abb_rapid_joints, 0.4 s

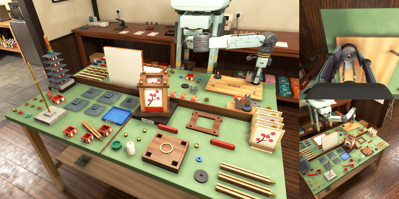R joints -17 106 -87 102 106 -90 31, 399 466 55, 0 0 -100, 100 -2 0, 44. Torso joints 594. Base. Camera 1622 347 642, -73 -39 -56, -43 90 -5
MoveAbsJ [-17.0,105.6,-86.6,102.0,105.9,-89.8,30.5], vmax, fine, tool0;
g_MoveTo 43.6;
Set_torso [593.7];
Set_base [0.0,0.0,0.0];

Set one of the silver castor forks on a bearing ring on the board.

MoveAbsJ [-17.1,105.6,-87.8,102.4,105.6,-88.6,30.5], vmax, fine, tool0;
g_MoveTo 36.0;
Set_base [0.1,0.0,0.0];
